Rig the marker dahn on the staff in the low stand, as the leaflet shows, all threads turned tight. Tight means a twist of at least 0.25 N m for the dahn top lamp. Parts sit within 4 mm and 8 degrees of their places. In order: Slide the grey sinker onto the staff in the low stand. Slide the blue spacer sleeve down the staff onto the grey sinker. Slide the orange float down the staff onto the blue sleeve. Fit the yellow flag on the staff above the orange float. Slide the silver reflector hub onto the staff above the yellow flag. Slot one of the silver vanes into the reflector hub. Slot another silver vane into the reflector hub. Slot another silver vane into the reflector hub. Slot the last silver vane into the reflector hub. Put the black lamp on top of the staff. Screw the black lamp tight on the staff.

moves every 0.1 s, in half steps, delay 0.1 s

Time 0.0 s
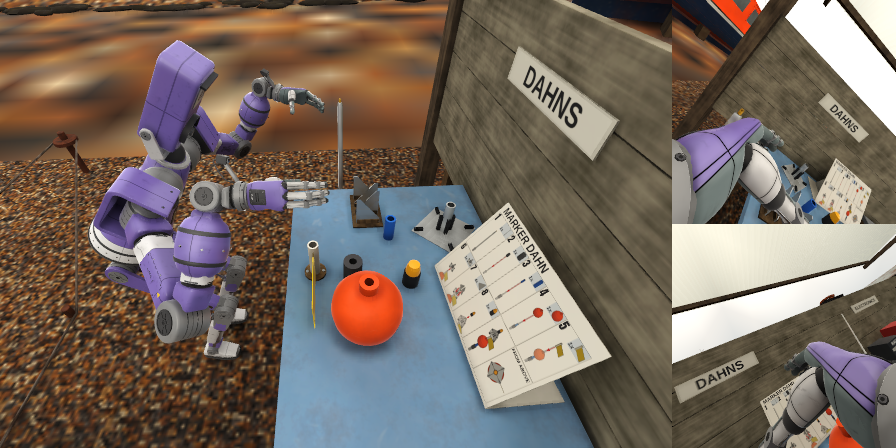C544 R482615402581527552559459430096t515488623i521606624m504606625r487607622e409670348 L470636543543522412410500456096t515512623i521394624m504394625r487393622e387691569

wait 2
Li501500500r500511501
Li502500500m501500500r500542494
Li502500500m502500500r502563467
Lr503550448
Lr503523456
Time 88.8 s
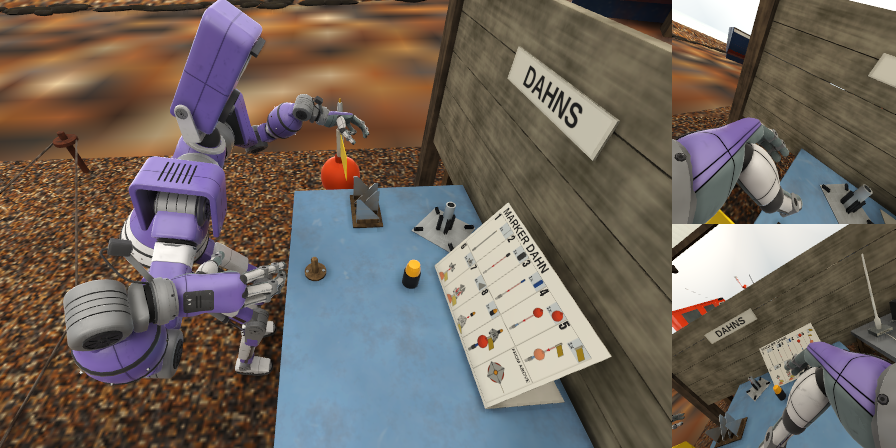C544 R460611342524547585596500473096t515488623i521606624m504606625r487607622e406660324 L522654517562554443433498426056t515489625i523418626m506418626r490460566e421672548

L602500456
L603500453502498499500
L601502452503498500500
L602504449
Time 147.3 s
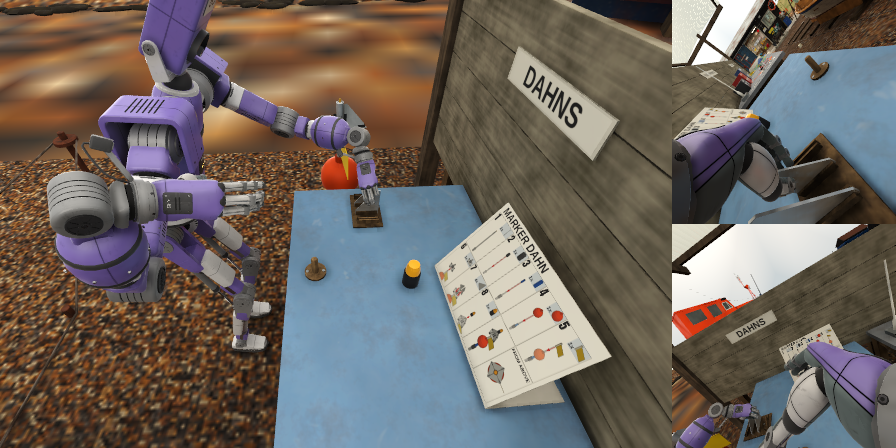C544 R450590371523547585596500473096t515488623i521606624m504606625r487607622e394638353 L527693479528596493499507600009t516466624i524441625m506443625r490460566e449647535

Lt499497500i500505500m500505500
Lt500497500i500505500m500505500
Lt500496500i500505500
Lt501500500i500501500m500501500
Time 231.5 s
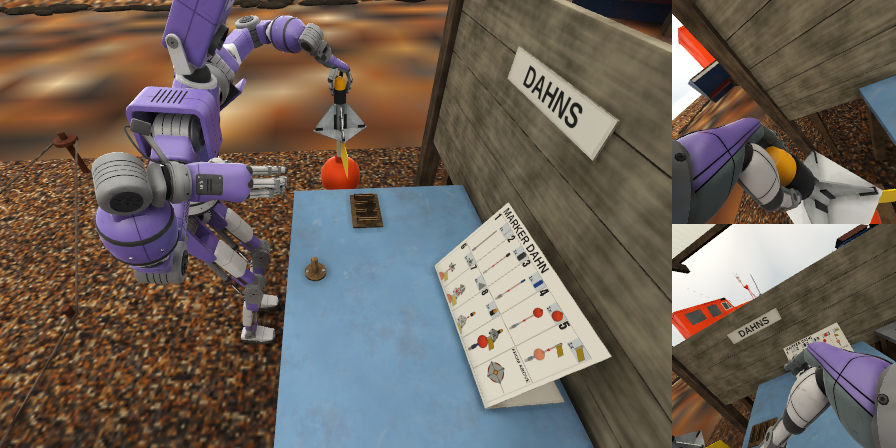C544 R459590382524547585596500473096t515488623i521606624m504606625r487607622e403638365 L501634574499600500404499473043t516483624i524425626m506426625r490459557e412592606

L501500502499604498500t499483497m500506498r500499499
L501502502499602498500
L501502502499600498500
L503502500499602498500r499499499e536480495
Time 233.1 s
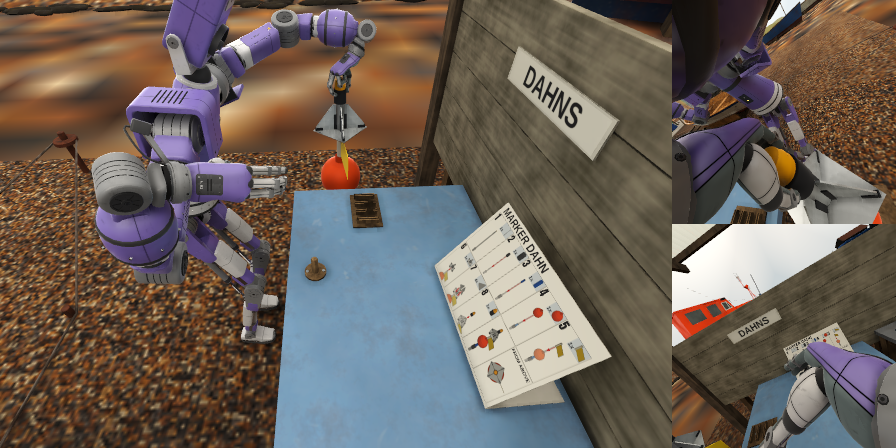C544 R459590382524547585596500473096t515488623i521606624m504606625r487607622e403638365 L501634574501600499589500545043t515483624i524425626m506426625r489457556e453582583

hold
hold
hold
Lt500486498i499508499
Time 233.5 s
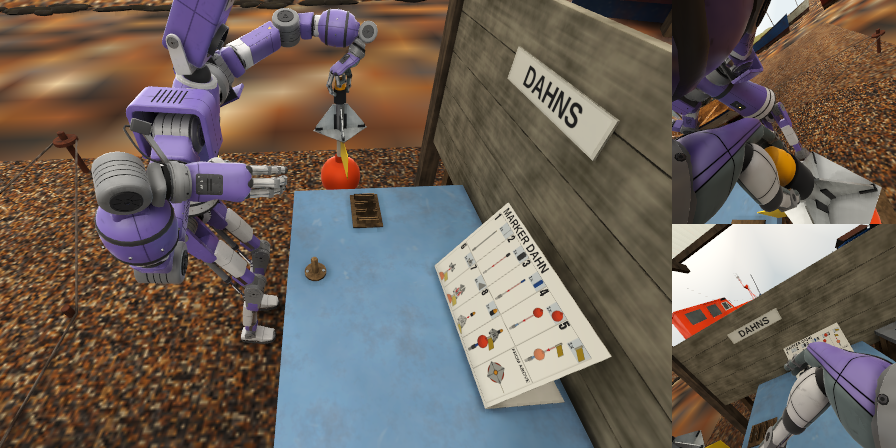C544 R459590383524547585596500473096t515488623i521606624m504606625r487607622e403638365 L501634574500600499591500541043t514483624i524425626m506426625r489457556e454581582

Lt500494499i500503499m500503499
Lt500501500i500499500m500499500
Lt500501500i500499500
Lt500502500i500498500m500498500
Lt500502500i500498500m500498500
Lt500504500i500495500m500495500
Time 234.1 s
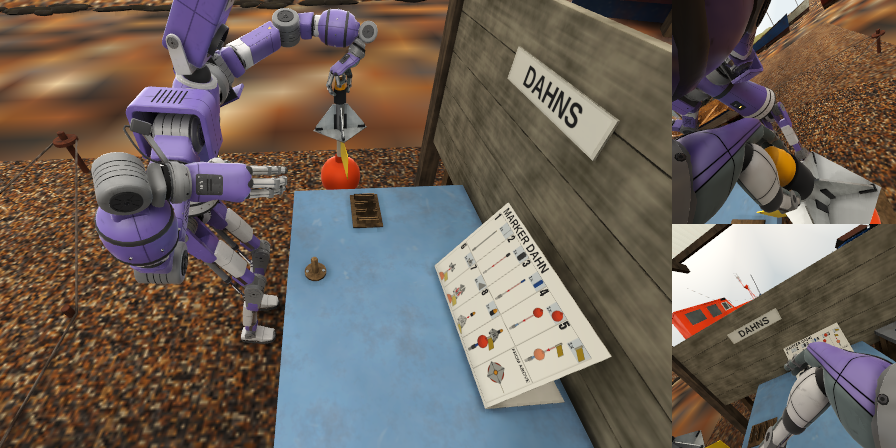C544 R459590383524547585596500473096t515488623i521606624m504606625r487607622e403638365 L501634574500600499591500541047t514485624i524422626m506423625r489457556e454581582

Li500495500m500494500r500502505
Lm500494500r501503506
Lt501501500i500499500m500498500r501503506
L500500500500498500500r501500507
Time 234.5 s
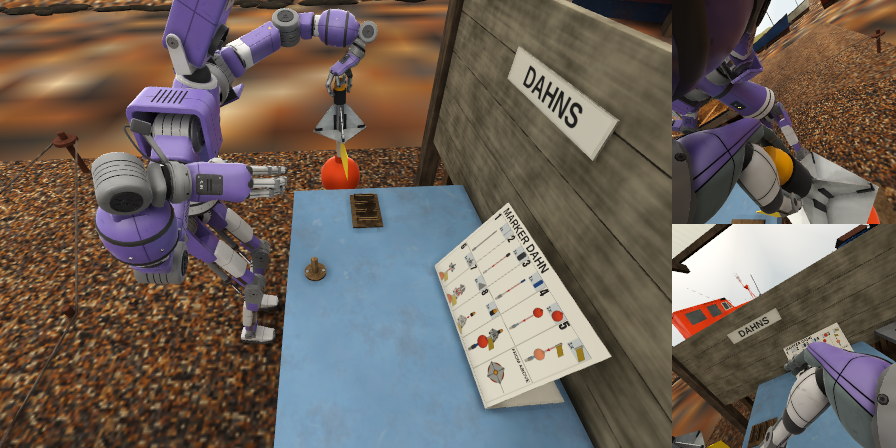C544 R459590383524547585596500473096t515488623i521606624m504606625r487607622e403638365 L501634574500600500591500541057t514489624i524417626m506417625r490460561e454581582

L500500500500466500500r500500504e490498510
L500500500500424500500r500500504
L500500503500400500500r500500502
L500502503500396500500r500500501e433522560
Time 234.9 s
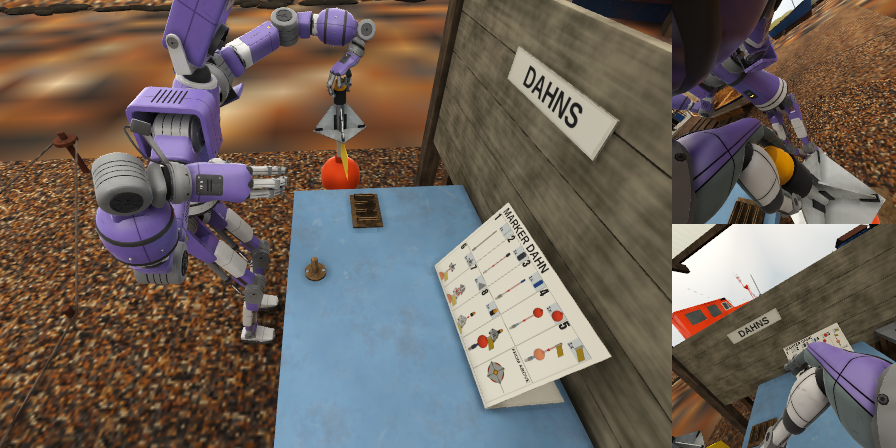C544 R459590382524547585596500473096t515488623i521606624m504606625r487607622e403638365 L501634574500600500571500570057t515489624i524417626m506417625r490460566e448582587

L501500502500392500500r500499499
L500498500497392500500r500500499
L500496500497392500500
L500500503499392498500
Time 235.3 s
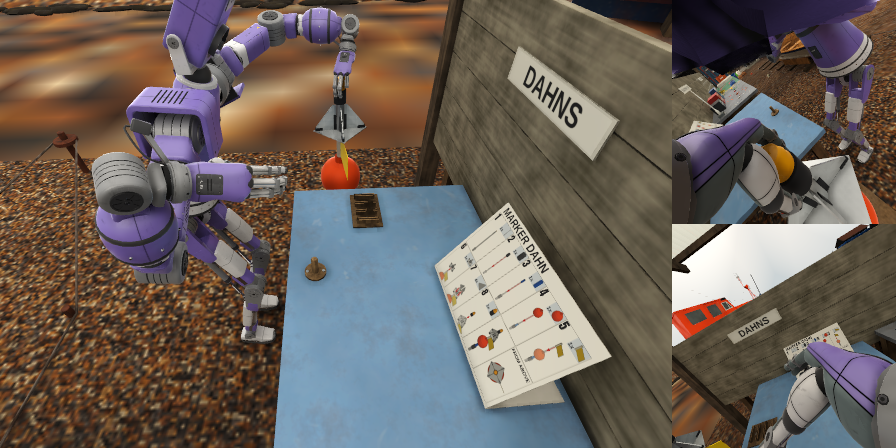C544 R459590383524547585596500473096t515488623i521606624m504606625r487607622e403638364 L501634574500600500502500600057t515489624i524417626m506417625r490460566e431586599

L500500500499392498500
L500500500499394498500
L500498500499396498500
L500498500499398498500
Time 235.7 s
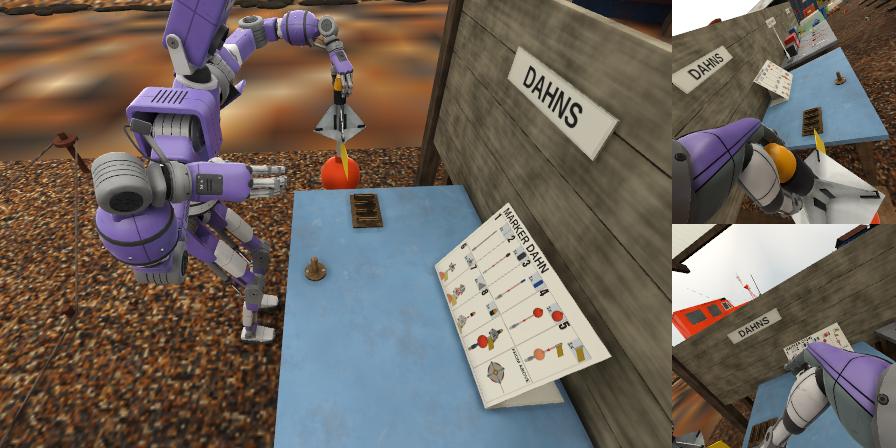C544 R459590383524547585596500473096t515488623i521606624m504606625r487607622e403638364 L501634575500600501432499573057t515489624i524417626m506417625r490460566e413592606

L499498498499398498500
L497500500499398498500
L500500500500396500500
L501500502500394500500
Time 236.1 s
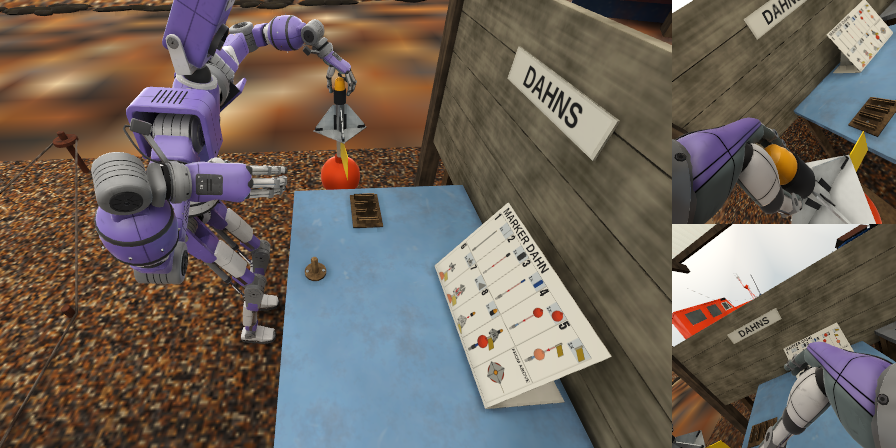C544 R459590383524547585596500473096t515488623i521606624m504606625r487607622e403638364 L501634575500600500402500517057t515489624i524417626m506417625r490460566e408595607

L501500502500392500500
L500500500500392500500
L500500500500394500500e582448469
L500500500500392500500
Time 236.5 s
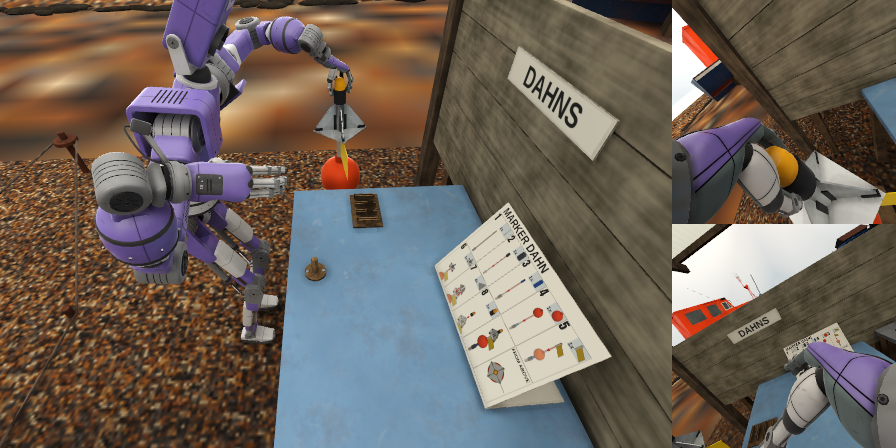C544 R459590383524547585596500473096t515488623i521606624m504606625r487607622e403638364 L500634575500600499423500437057t515489624i524417626m506417625r490460566e421587603

L500498500501392502500e591448452
L499502498500394503500
L499498498501418502500e565470457
L500500500501460502500
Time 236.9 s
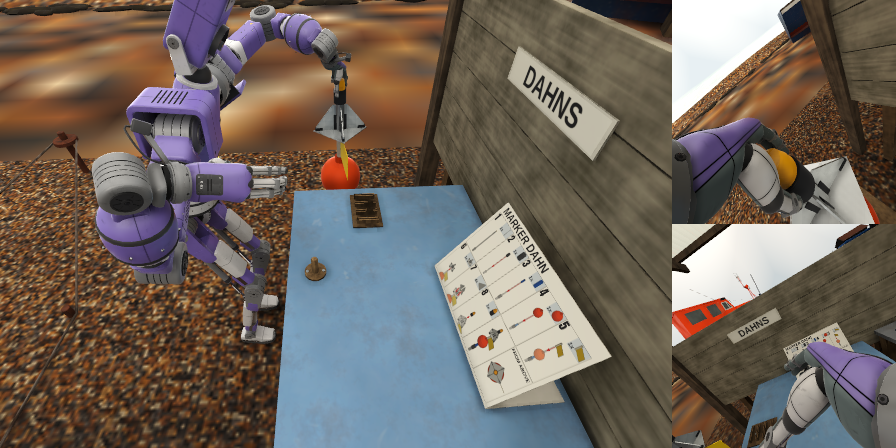C544 R459590383524547585596500473096t515488623i521606624m504606625r487607622e403638364 L500634574501600499487499401057t515489624i524417626m506417625r490460566e437579594

hold
Lt500499500
Lt500494500i500506500m500506500
Lt500488500i500511500m500512500
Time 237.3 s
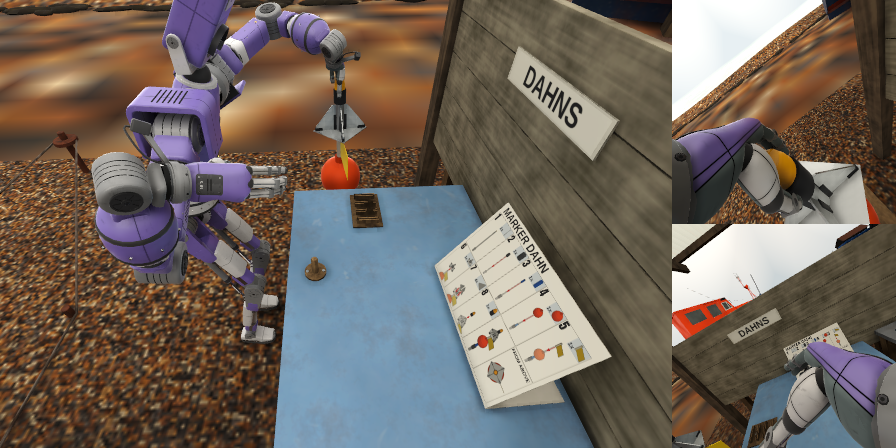C544 R459590383524547585596500473096t515488623i521606624m504606625r487607622e403638365 L500634575501600500497500400057t515489624i524417626m506417625r490460566e439578593

Lt500501500i500512500m500512500
L500500500t500500499i499501500m500501500
Lt500493499i499500499r500500499
Lt501482498i499500499m500501499r500500497
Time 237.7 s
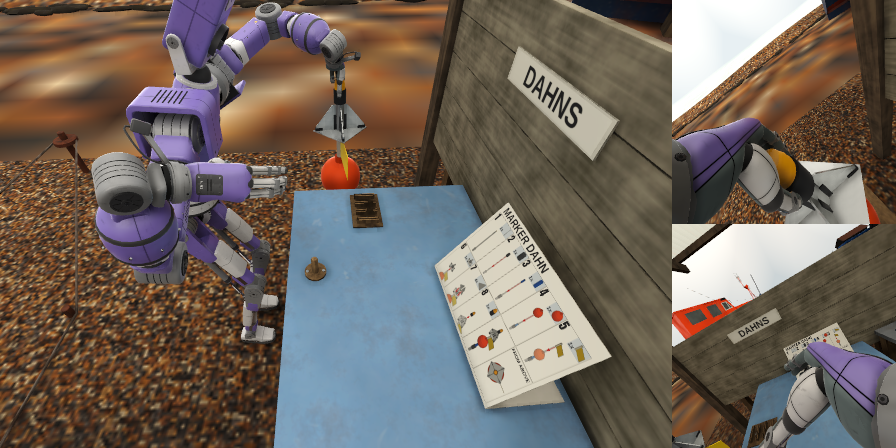C544 R459590383524547585596500473096t515488623i521606624m504606625r487607622e403638365 L500634574501600500497500400046t515488624i524426626m506426625r490460566e439578593

Li499507498m500505498
Li499509498m500507498r500500497
L500500500500526500500t501486498i499512498m500509498r500500497
L501500502500566500500t501485498r500500497
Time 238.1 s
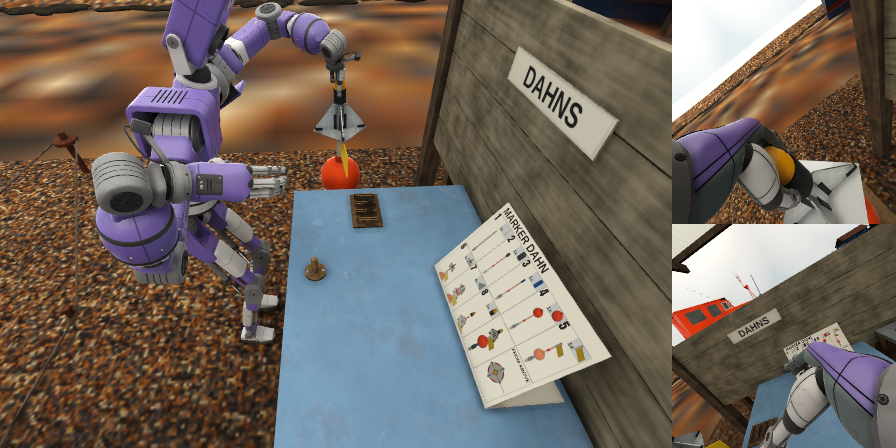C544 R459590383524547585596500473096t515488623i521606624m504606625r487607622e403638365 L500634574501600500495500400043t515483624i524425625m506425625r490460562e438579594

L500500503500596500500r500500497
L498500504500606500500
L498500501500608500500t500483497i499509499m500506498r500499497e407542539
L500500500500608500500
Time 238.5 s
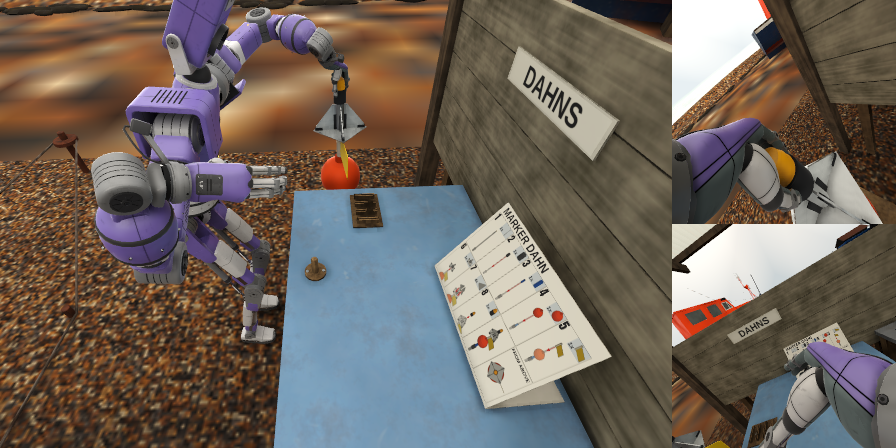C544 R459590383524547585596500473096t515488623i521606624m504606625r487607622e403638365 L500634575500600499433499425043t516484625i524426625m506426625r490460559e421586603

L502500499499606498500
L501500502499606498500r500499499
L501500502499606498500
L501500502499602498500
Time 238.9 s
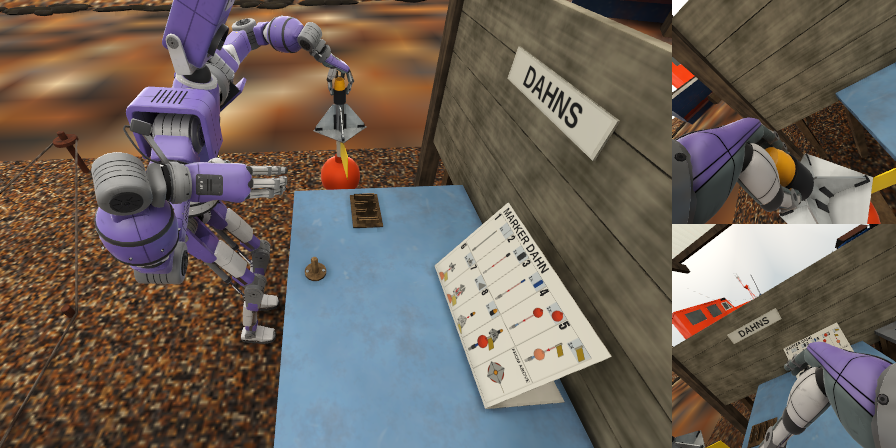C544 R459590383524547585596500473096t515488623i521606624m504606625r487607622e403638365 L501634574499600500400499493043t516483624i524426626m506426625r490458557e409594607

L503500500499600498500t499484497r499499499
L503500500499602498500
L503500500499602498500e547476493
L501500502500604500500
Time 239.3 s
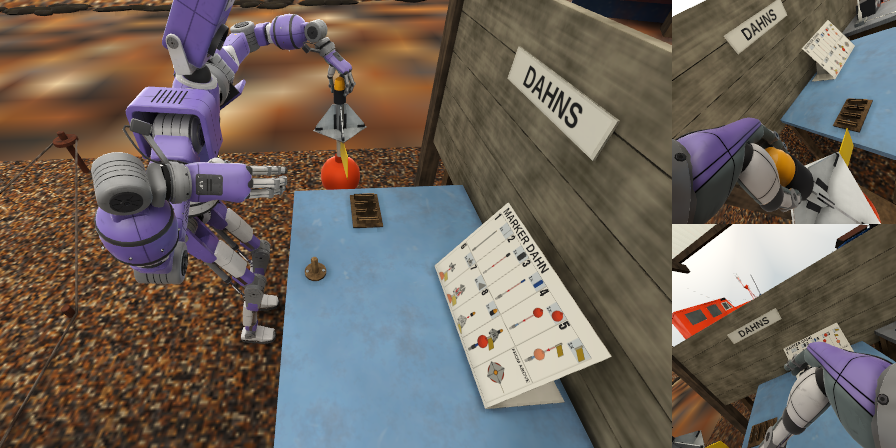C544 R459590382524547585596500473096t515488623i521606624m504606625r487607622e403638365 L501634574500600500421500561043t516483624i524426626m506426625r489457556e413593606

L502500499499588498500
L503500498497548500500
hold
L498500501500502500500
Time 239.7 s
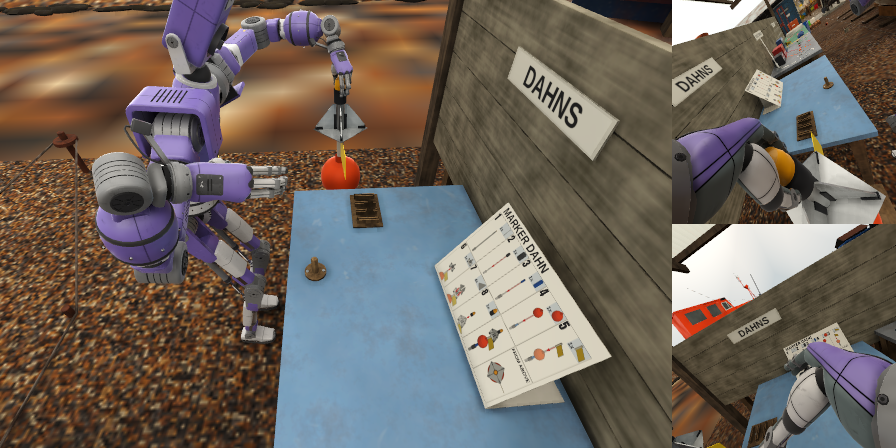C544 R459590383524547585596500473096t515488623i521606624m504606625r487607622e403638365 L501634574501600499459501591043t516483624i524425626m506426625r489457556e421590603

hold
hold
hold
L500500500501526502500t499480496i499512498m500509498e524486492
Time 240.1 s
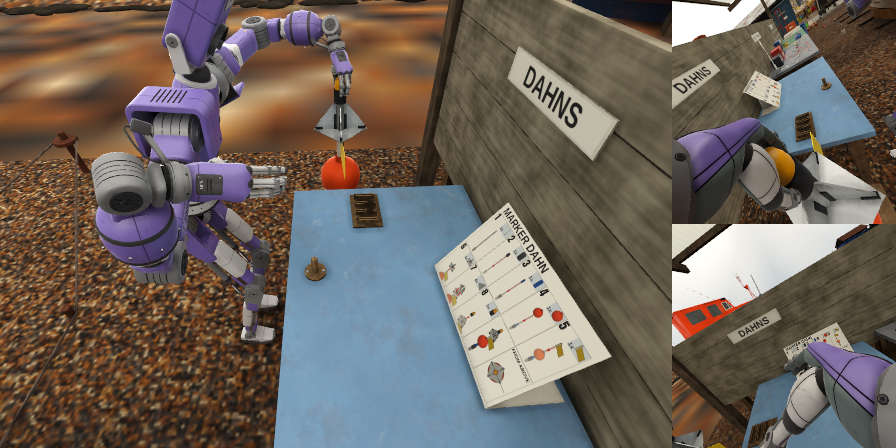C544 R459590383524547585596500473096t515488623i521606624m504606625r487607622e403638365 L501634574501600499459501591043t516483624i524425626m506426625r489457556e421590604

L500500500501550502500t500468491i498518495m500515495r500500501
L502500499500562500500t501461487i498522494m500518494
L502500499499564498500t501460487i498523494m500519494
L500500500500564500500
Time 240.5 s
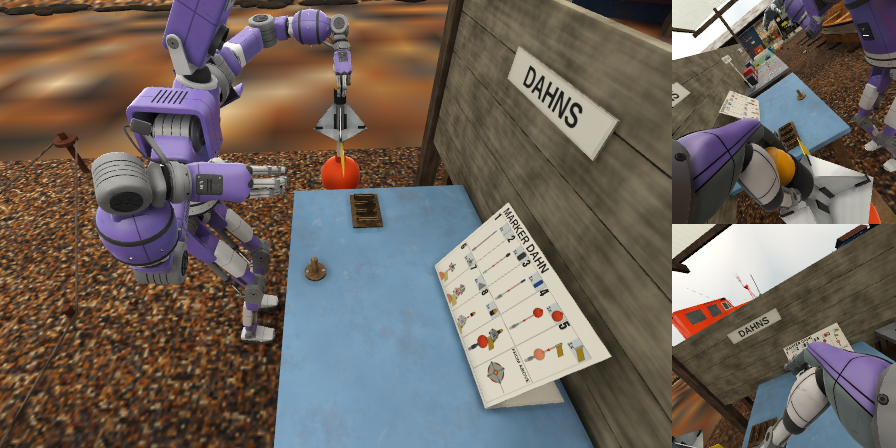C544 R459590383524547585596500473096t515488623i521606624m504606625r487607622e403638364 L501634574500600499498501600041t516482624i524426625m506426625r489457557e432588599

L500500500502562499500r500500499e559488469
L502500499500564500500t500460486m500519493
L500500500500558500500
L500500500500538500500
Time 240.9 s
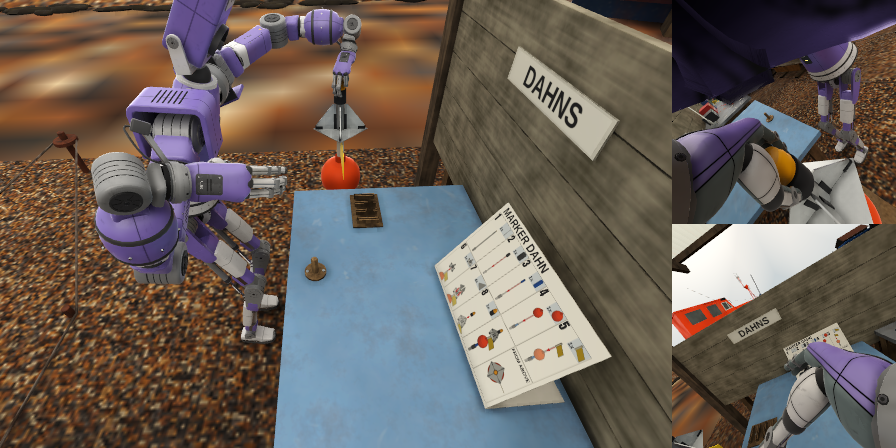C544 R459590382524547585596500473096t515488623i521606624m504606625r487607622e403638364 L501634574500600499540501591041t518482624i524426626m506427625r489457556e443586593

hold
hold
hold
L500500500500526500500t496461486
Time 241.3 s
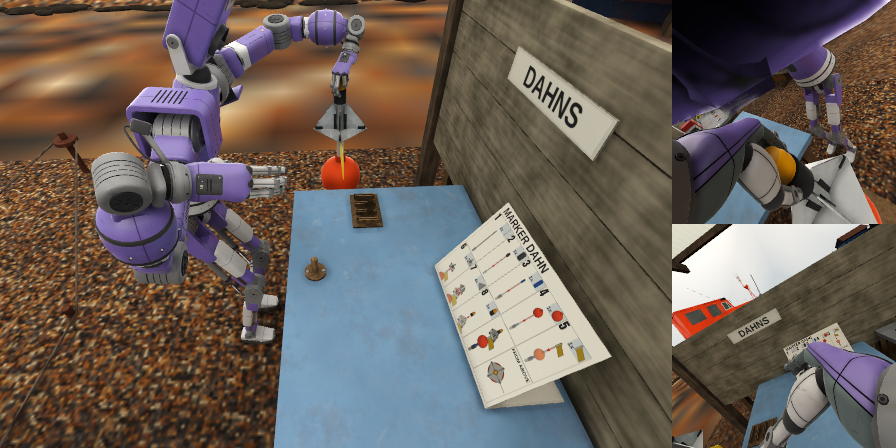C544 R459590383524547585596500473096t515488623i521606624m504606625r487607622e403638365 L501634574500600499546501589041t519482624i524425626m506427625r489457556e444586592

L500500500500544500500
L499500498501534502500
hold
L498500501500506500500t494461486
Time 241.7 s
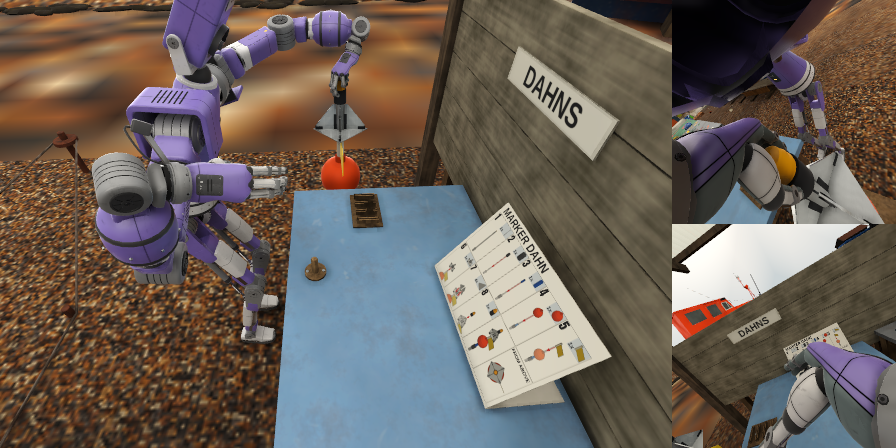C544 R459590382524547585596500473096t515488623i521606624m504606625r487607622e403638364 L501634574500600499562501578041t520482624i524425626m506427625r489457556e448586589

hold
hold
Lt495470492i499518496m500514496
Lt497490498i500506499m500505499
Lt500501500i500499500m500499500
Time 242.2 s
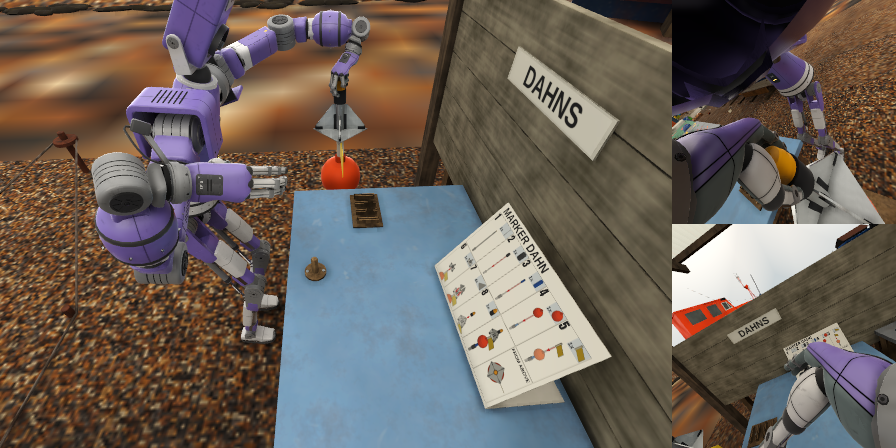C544 R459590382524547585596500473096t515488623i521606624m504606625r487607622e403638365 L501634574500600499563501578042t520482624i524425626m505427625r489457556e448586589

Lt500501500i500499500
Lt499501500i500498500m500498500
Lt499502500i500498500m500498500
Lt498505500i500495500m500495500r500501502
Lt497508500i500491500m501489500r500501505
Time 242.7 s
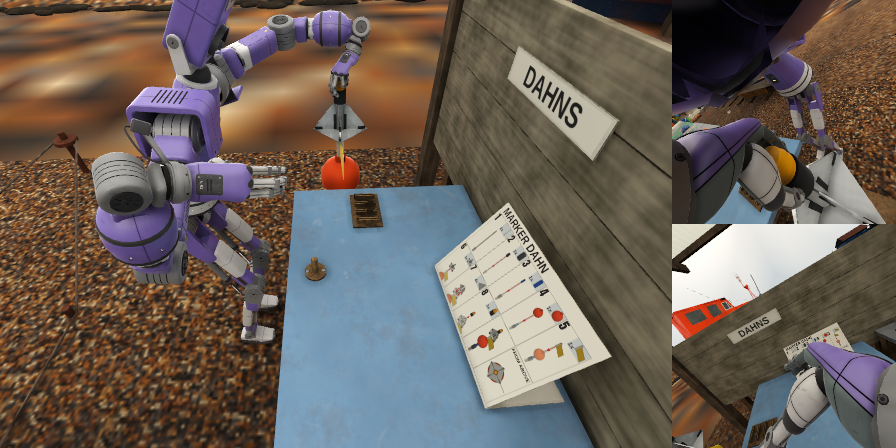C544 R459590383524547585596500473096t515488623i521606624m504606625r487607622e403638365 L501634574500600499564501577048t520485624i524422626m505423626r489457556e448586589

Lt496506500i500494500m501489499
Lt497502500i500498500m501493500r501501506
L500496500502500499500t498502500i500499500m500498500r501501505
L500486500501500494500t499507500i500493500m500495500r500501505e491486504
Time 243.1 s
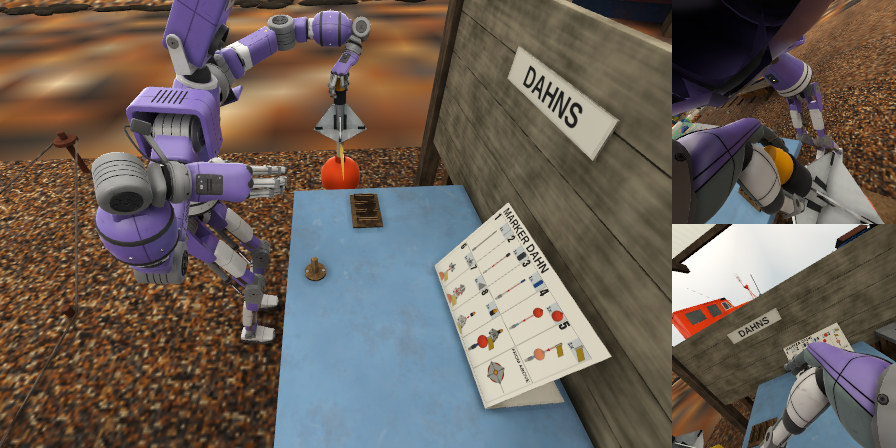C544 R459590383524547585596500473096t515488623i521606624m504606625r487607622e403638365 L501634574500600499564500577063t516491624i524415626m506412625r490459562e448586589

L498472501500500490500m500496500e482480509
L497454500501500484500e474480515
L496438501500498480500e464476519
L496432501500498477500e463476518
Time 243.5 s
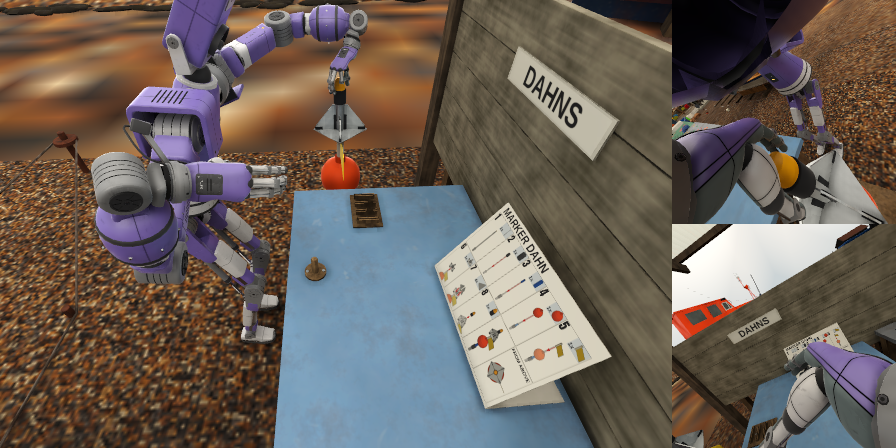C544 R459590383524547585596500473096t515488623i521606624m504606625r487607622e403638364 L501629574507600500564495577075t515498625i524408626m506408625r490460566e445583590

L493430498499498476500t500502500i500498500m500497500e462478519
L481446482498494477500t500502500
L466462465496490481500
L454474445497496490500
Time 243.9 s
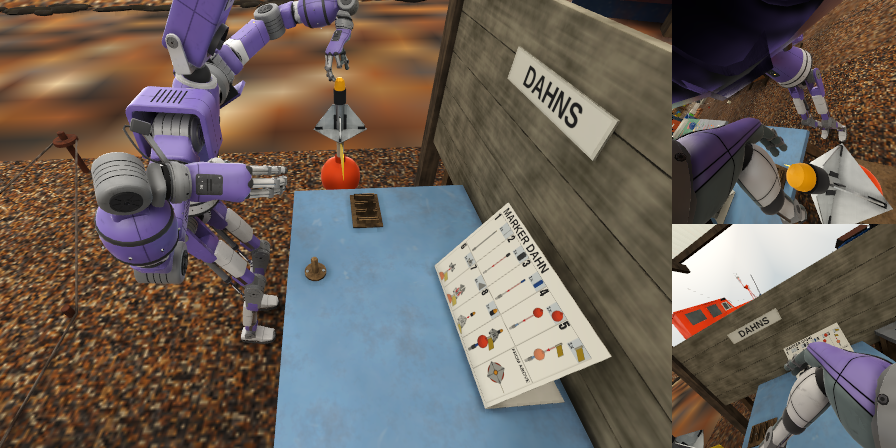C544 R459590383524547585596500473096t515488623i521606624m504606625r487607622e403638365 L499614572526597500559484579079t515500624i524406626m506406625r490460566e433579597

L446480431499506498500
L434490432500508503500
L428496444501506504500e462506516
L428488457e465504514
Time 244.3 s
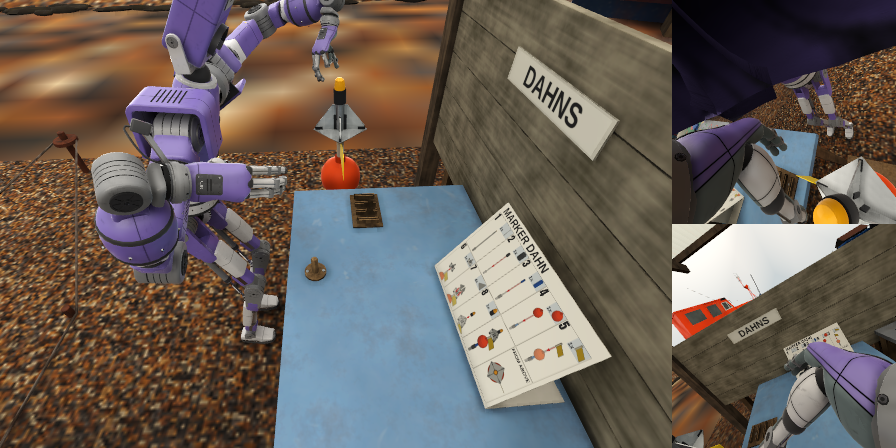C544 R459590382524547585596500473096t515488623i521606624m504606625r487607622e403638365 L486611558528596500560483578079t515500624i524406626m506406625r490460566e425580600

L440480467500500503500e470500510
L458480477500498503500
L471486484
hold
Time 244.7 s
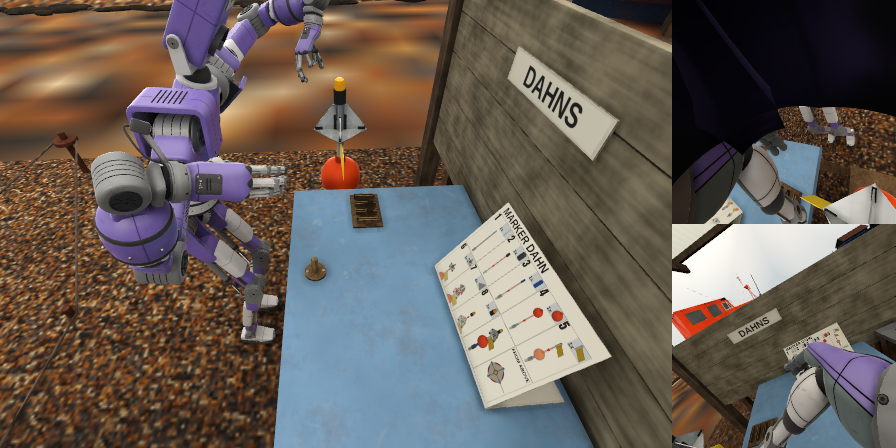C544 R459590383524547585596500473096t515488623i521606624m504606625r487607622e403638364 L475607552527596500560483578080t515500624i524406626m506406625r490460566e420580602

L496498498
hold
hold
hold
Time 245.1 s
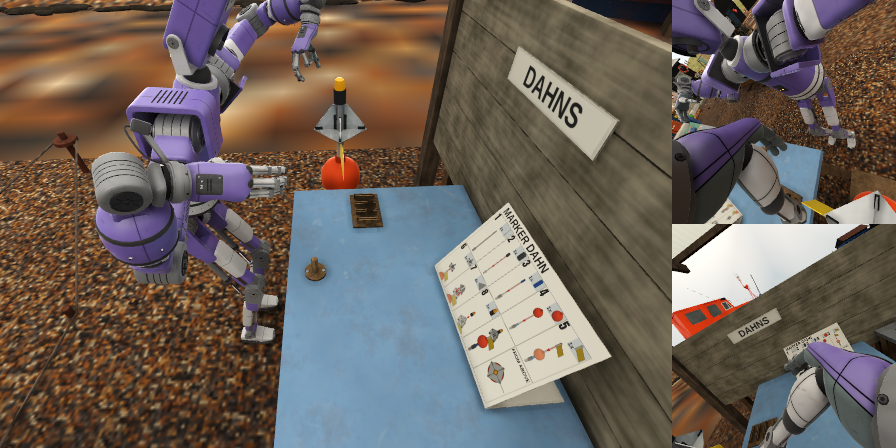C544 R459590383524547585596500473096t515488623i521606624m504606625r487607622e403638364 L474607552526596500560483578080t515500624i524406626m506406625r490460566e420580602

hold
hold
hold
hold
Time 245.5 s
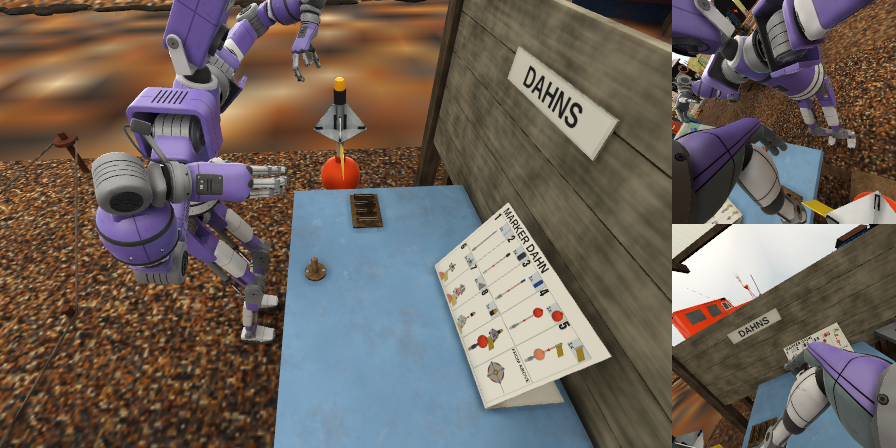C544 R459590383524547585596500473096t515488623i521606624m504606625r487607622e403638364 L474607552526596500561483578080t515500624i524406626m506406625r490460566e420580602

hold
hold
hold
hold
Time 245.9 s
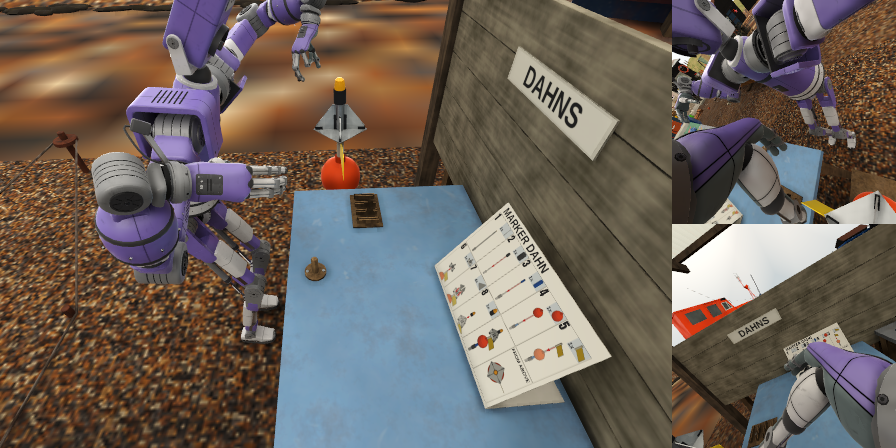C544 R459590383524547585596500473096t515488623i521606624m504606625r487607622e403638364 L474607552526596500561483578080t515500624i524406626m506406625r490460566e420580602

done
